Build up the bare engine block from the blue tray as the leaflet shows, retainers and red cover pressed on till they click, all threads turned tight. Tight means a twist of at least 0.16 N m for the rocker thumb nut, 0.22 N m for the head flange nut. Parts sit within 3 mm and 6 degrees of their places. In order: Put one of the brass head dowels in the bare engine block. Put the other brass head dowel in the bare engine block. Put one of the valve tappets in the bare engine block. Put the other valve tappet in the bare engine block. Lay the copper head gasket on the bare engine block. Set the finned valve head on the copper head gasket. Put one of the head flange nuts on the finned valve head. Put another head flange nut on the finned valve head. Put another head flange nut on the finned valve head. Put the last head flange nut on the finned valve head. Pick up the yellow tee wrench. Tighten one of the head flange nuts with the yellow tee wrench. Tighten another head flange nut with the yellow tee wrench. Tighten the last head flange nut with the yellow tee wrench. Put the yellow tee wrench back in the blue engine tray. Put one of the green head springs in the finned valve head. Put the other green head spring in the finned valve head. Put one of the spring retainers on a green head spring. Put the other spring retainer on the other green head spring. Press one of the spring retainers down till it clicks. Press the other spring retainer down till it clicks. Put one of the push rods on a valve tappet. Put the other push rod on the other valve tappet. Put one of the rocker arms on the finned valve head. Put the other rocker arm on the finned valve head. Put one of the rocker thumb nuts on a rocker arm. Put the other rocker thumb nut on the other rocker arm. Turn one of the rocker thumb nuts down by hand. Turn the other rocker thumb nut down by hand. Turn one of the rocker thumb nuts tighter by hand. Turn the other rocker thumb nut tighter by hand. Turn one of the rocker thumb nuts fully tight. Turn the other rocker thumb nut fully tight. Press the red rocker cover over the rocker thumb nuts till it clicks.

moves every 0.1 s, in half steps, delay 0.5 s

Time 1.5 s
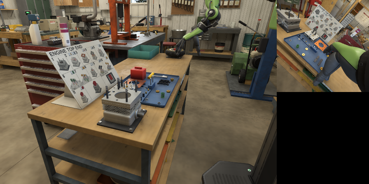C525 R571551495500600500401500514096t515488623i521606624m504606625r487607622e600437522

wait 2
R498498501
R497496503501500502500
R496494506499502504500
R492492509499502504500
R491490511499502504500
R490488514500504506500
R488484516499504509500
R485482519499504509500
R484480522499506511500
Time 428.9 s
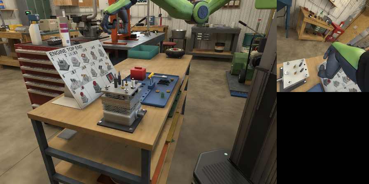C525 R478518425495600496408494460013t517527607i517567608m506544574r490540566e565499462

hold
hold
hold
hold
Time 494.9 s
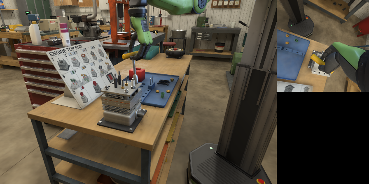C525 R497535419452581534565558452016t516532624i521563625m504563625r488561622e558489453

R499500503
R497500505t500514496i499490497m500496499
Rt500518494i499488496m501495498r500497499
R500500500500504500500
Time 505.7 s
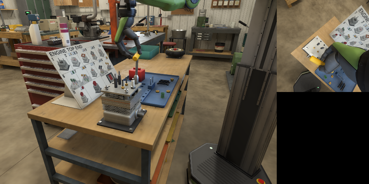C525 R498535416558581492420559514015t515531624i521560625m504562624r487561622e552484457

R500500500t501518494i499490497m500497498r501496499
R499498498m500496498
R499494498t502520493i500488496m500495498
R500492500
R500488500500500500500
R500486500500496500500t501518494m500494498
R501490497500480500500t501515495i499490496
R503500497499460498500t501501500i499500500m500501501
R502502493499434498500t500489505i500508503m500505503r499504501
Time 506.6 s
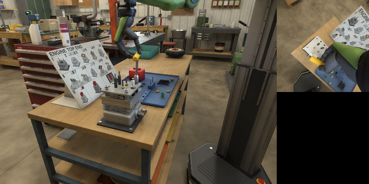C525 R498535416558581492420559514014t515532624i521561625m504562624r488561622e552484457

R502502493499412498500t500489504
R504500494499404498500
R507498496497406499500
R508498498498426501500
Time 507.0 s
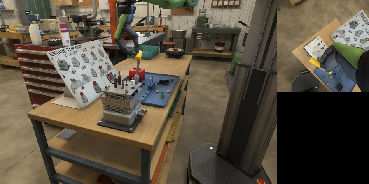C525 R498533416559581501419559502000t515544620i521554623m504556623r488557621e551481456

R504498499500462500500
hold
R499500498500500500500i500499499
hold
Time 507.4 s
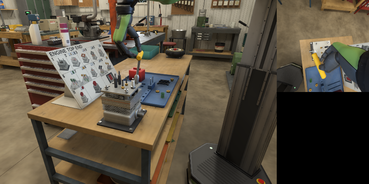C525 R499533416551580533432560458012t515533624i521561626m504561625r487561622e550476453

R502500499i499499499
hold
hold
Rt500492500i500509500m500508500r500508500
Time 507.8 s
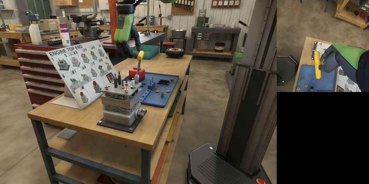C525 R499533416541580544445560442013t515533624i521561626m504561626r487561622e550474452

Rt500490500i500513500m500510500r500510500
hold
R500498500i501503501r500504500
R500492500
R500486500
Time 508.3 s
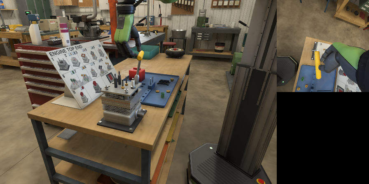C525 R499533416541580544445560442014t515532624i520561625m504561626r487561622e550474452

R500480500i500499500
R500478500500502500500
R502484499500516500500
R504494501500532500500
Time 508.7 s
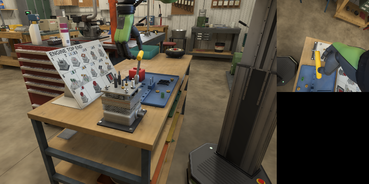C525 R499533416541580544445560442033t515523624i521572625m504571626r487571622e550474452

R508500504502556499500
R510500505500578500500
R511500507501586502500
R509500510501584502500
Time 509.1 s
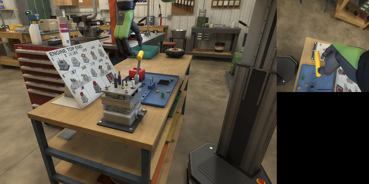C525 R499529416541580544445560442033t515523624i521571626m504571626r487571622e550475452

R507498508501568502500
R506500506500546500500
R503510503502524499500
R500520500
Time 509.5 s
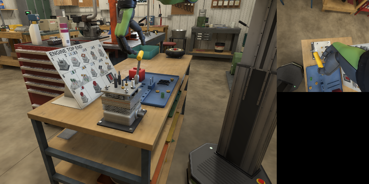C525 R501528416556580521424560474033t515523624i521571626m504571626r487571622e552483455

R500524500
R502524499500498500500
R502522499
R500518500
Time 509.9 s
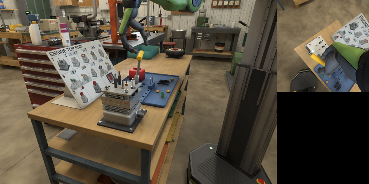C525 R503528417559581496419559507033t515523624i521571626m504571626r487571622e554488458

R500510500
R500506500
hold
hold
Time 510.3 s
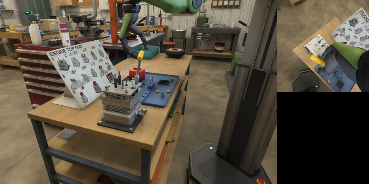C525 R503533417559581495420559510033t515523624i521571626m504571626r487571622e555489458

R500500500
hold
Rt500504500i500495500m500495500r500495500
Rt500510500i500494500
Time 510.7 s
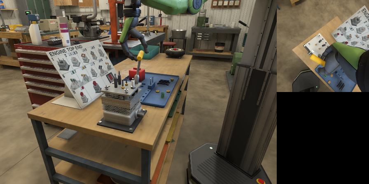C525 R503535417559581495420559510033t515523624i521571626m504571626r487571622e555489458

Rt500505500i500494500m500494500r500495500
Rt500504500i500494500m500494500r500495500
Rt500500499i500498500m500499500r500495500
Rt500504499i500497499m500499499r500494500
Rt501508498i499495498m500499499r500498499
Rt501510498i499494498m500498499r501497499
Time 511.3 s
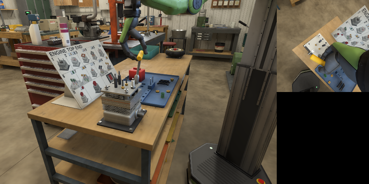C525 R503536417559581495420559510022t515529624i521566626m504567626r487567622e555489458

Ri500495498r501496499
Rt501510497i500494498m500497499r501497499
R500498500r500496499
R494498500
R487500500500502500500m500497499
R484500501
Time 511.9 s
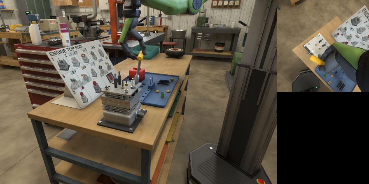C525 R503536417559581495420559509016t515532624i521562625m504564625r488563622e555489458

R482500502500502500500
R484500503500502500500
R488500502
R492500502
hold
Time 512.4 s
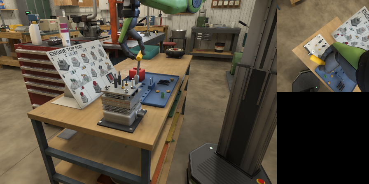C525 R501536416559581495420559510016t516532624i521562625m504563625r487563622e553486457

hold
hold
hold
Rt499509498
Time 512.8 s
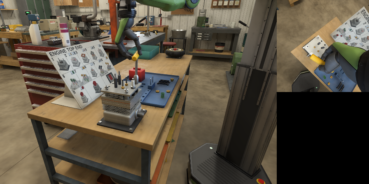C525 R498536416559581495420559511015t516532624i521562625m504563625r487562622e552483457

hold
R499498503
R497498503
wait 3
Rt501515495i500491497m500496498r501496499
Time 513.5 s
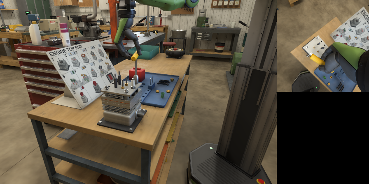C525 R498536416559581495420559511015t515532624i521562625m504563625r487562622e551483457

Rt501520493i499488497m500494498r501495498
R501498502500498500500
R501496502500494500500t501520493i499487496m501494498r500495498
R501494502500498500500
R499492503500506500500
R501490502500508500500
R501488502500502500500
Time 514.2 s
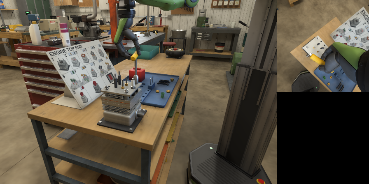C525 R498536417559581495420559511014t515533624i521562625m504563625r488562622e551483457

R501488502
R499490503t501518493r501496499
hold
Ri500488496r500497499
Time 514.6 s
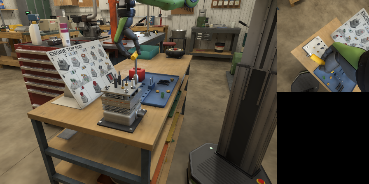C525 R498535417559581494420559512014t515533624i521562626m504562625r487562622e551483457

R500500500
hold
hold
R503498495500480500500
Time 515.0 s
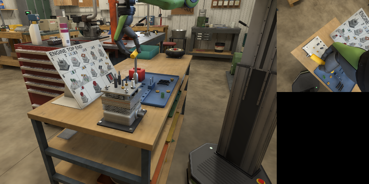C525 R498533417559581494420559512014t516533624i521562626m504562625r487561622e551483457

R501500491499456498500
R501498489497430499500
R503498491497412499500
R506498494497404499500
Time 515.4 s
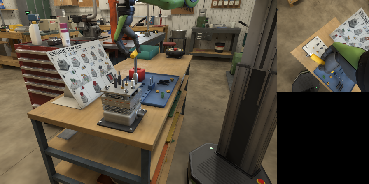C525 R497534417559581494420559512014t516533624i521562626m505562625r487561622e551483457

R509498495497406499500
R507498496497422499500
R505498496500442500500
R504500499500468500500
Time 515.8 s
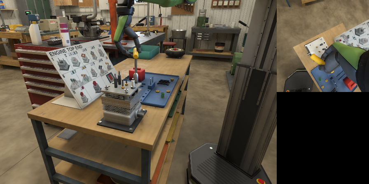C525 R498534416559580511421560487014t516533624i521562626m505562625r487561622e550478455

R502502499500488500500
R502502499500486500500
R504502499500480500500t500519493
R502502499500508500500
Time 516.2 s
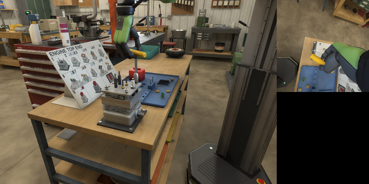C525 R498534416538580546449560439014t516533624i521562626m505562625r487561622e550473451

R498502501500536500500
R498504501500514500500
R500504500500480500500
R502504499500488500500
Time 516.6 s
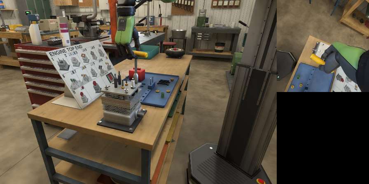C525 R498534416532580551457560432014t516533624i521562626m505562625r487561622e550473451

R499502498500510500500
hold
R500500500500500500500
hold
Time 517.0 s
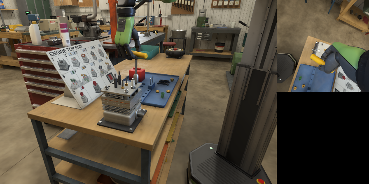C525 R498535416535580549454560435014t516533624i521562626m505562625r487561622e550472451

hold
R501498497500498500500
hold
hold
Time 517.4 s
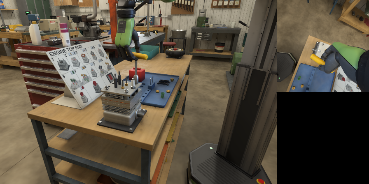C525 R498536416535580549453560435014t516533624i521562626m505562625r487561622e549472451

hold
Rt499510497i500494498m500497499r500499500
Rt501500500i500499500m500499500r500499500
Rt500498500i500501500m500501500r500502500
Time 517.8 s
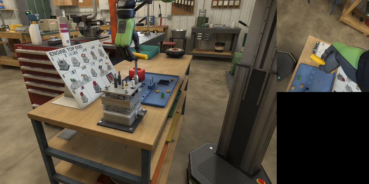C525 R498536416534580550455560434014t516533624i521562626m505562625r487561622e549471451

Rt500498500i500503500m500503500r500503500
Rt499497500i500504500m500504500r500504500
Rr500503500
Ri500502500r500503500
Rt500498500
R500500500497500505500r500502500
R503500501493498511500
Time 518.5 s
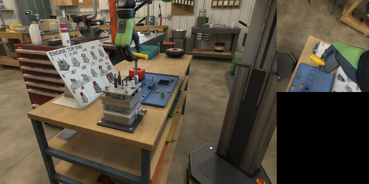C525 R498536416534580550455560434018t516531624i521564626m504564625r487563622e549471451

R506500504490494516500
R506498504489494518500m500501500
R506500504486494521500
R505500503485492524500
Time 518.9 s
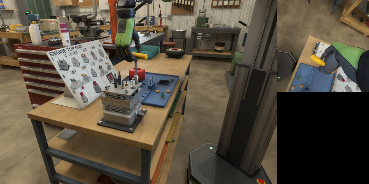C525 R498536416534580550455560434024t516528624i521567626m504567625r487567622e549471451

R507500502485492524500
R505500503486492523500
R506502504487492525500
R503500503490494520500
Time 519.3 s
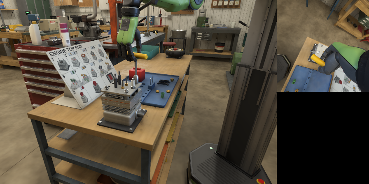C525 R499536416524586545451550429025t516527624i521568626m504567625r487568622e556487455

hold
R500500500
hold
hold
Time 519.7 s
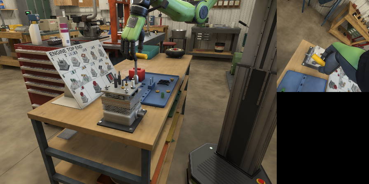C525 R499536417503594534448531421026t516527624i521568626m504568625r487568622e566503461

hold
hold
hold
hold
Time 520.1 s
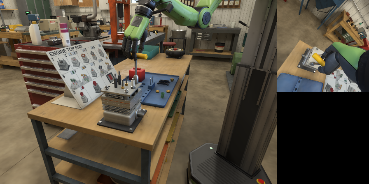C525 R499536417496595531447524419026t516527624i521568626m504568625r487568622e568505462

hold
hold
Rt499503501i500493500m500495500r500494500
hold
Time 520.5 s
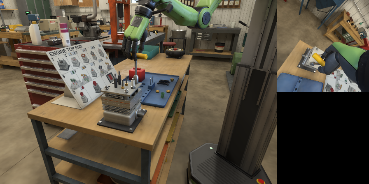C525 R499536417496595531447525419026t516527624i521568626m504568625r487568622e568505462

Rt500504500i500493499m500495500r501494500
Rt500505500m500495500r501496500
Rt501515495i499490497m500496498r500494500
Rt503528489i499483494m500494497
Rt504531487i499481493m500493496r500495498
Rt503526489i498483493r501494498
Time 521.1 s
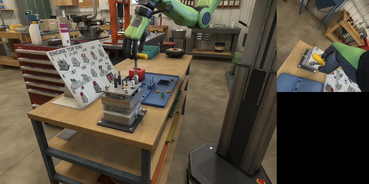C525 R499536417496595531447525419019t515529625i522563626m504564626r487564622e568505462

Rt502524490m500494497
R501498497t501521492i498485494m500495498r501496498
R501496497498504501500t501520493i500486495
R500496500494514500500t500519493i500488495m500496498
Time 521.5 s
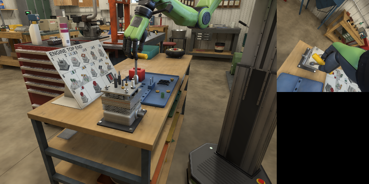C525 R499536417496595531447525419013t516533624i522560626m504561625r487559622e568505462

R499494503491524497500t500518494i500488496m500497499r500497499
R499494503489528497500t500517494i499489496r500497499
R500494500487526500500
R500494500492516501500t502517494i499490496
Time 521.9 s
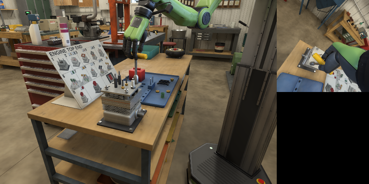C525 R499537417496595531447525419012t516533624i520559625m504560624r487558622e568505462

Rt503516495i500491497r501494498
hold
Rt504519494i500490497
R503494501498504501500
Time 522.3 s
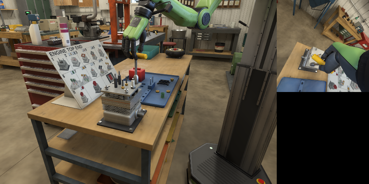C525 R499536417502597526437521425013t514532624i521559625m504561625r487561622e568506463

R501494502496510499500
R501494502491516499500
R501494504489520499500t504517495i499492497
R501494504490518501500t505516495i499493497m500497499
R501494502494512500500i499494497r500493497
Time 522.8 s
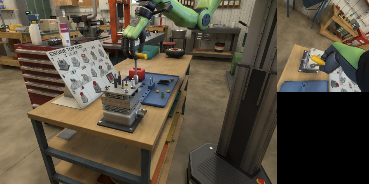C525 R499536416503597522432518429013t513531624i521559625m504561625r488562622e569506464

Rt506516495
Rt507516495
Rt507519494r501493497
R501494504498502501500t508521493i500492497m501496498
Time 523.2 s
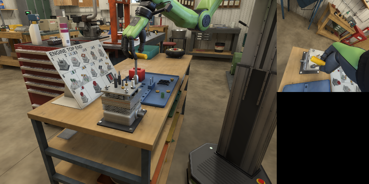C525 R499536416506599515425514436014t512531624i521558625m504561625r488563622e570508466

R499494504494508502500t508522492i500491497
R500494506490516501500t508522492m500495498r500494498
R500494506488518502500t508523492i499490497
R500494506488516502500t509523492i499490496
Rr500492497
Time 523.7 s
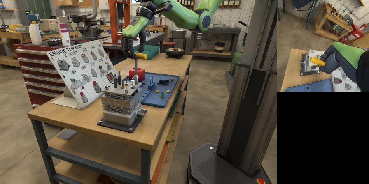C525 R499536416506599514423514438014t512531624i521558625m504562625r488564622e570508466

R499494504498506501500t510522492i499491496
Rt510521493i499492497
hold
Rt508514496i499494498m500496498r500495498
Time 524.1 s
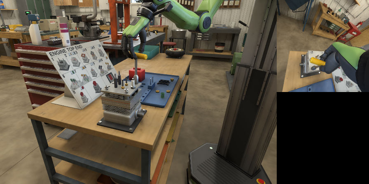C525 R499536416506600507418509444014t512531624i522558625m504562625r488566622e572510467

Rt502504499i500498499m500499499r500499500
Rt500499500i500501500m500501500r500501500
R499494504500502500500t500498500i500502500m500502500r500502500
Rt500498500i500503500m500503500r500503500
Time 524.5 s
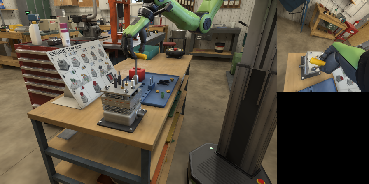C525 R499536416506600504416507447014t511531624i521558625m504562625r487566622e572510468

Rt501497500i500505500m500504500r500504500
R501502502t502497500i500506500
Rt503499500m500501500r500501500
R502502499502498499500i500503500r500498500
R502502499510486499500r500497500
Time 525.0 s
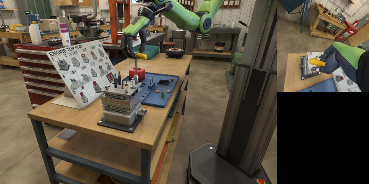C525 R499535416506600504415507447019t511528624i521560625m504564626r487569622e572510468

R501502497518474498500r500497500
R501502496520470498500t501500500
R501502496518468498500
R501502497517468501500r500499500
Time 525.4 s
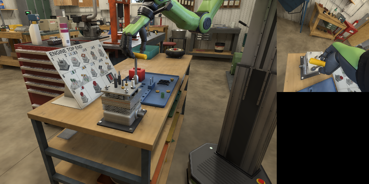C525 R499535417506600504415507447027t513526624i521566625m504568626r487572622e572510468

R501500497515472500500
R501500497515484489500
R497498497516496478500
R494500496517502474500
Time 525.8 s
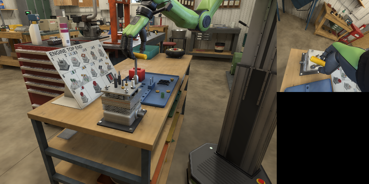C525 R499536417506599516424514436027t514526624i521567625m504568626r487569622e570508465

R494500496517504474500
R497500497515504474500
R497498497515502476500
R497498497514502479500
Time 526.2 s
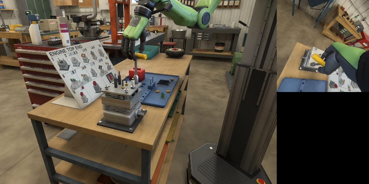C525 R499536417504596528438525425027t515526624i521567625m504568626r487568622e567504462

R495500497513502481500
R497502499510502486500
hold
R502500499501500497500
